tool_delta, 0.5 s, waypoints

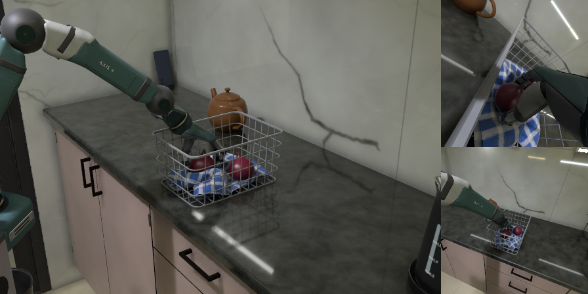R -62 624 1349, 0 100 0, 93 1 38, 71, tips 15 5 125, 21 91 126, 4 91 126. Camera 674, -1 39 92, 100 2 0

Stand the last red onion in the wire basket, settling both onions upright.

R500501481499501499506t500496500i500502500m500502500
